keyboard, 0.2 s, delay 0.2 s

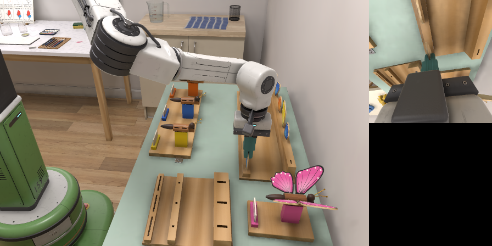R 173 562 676, -1 100 -3, 99 0 -13, 2. Base. Camera 638, -1 56 83, 100 2 0

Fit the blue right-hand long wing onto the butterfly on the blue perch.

> r5 x2
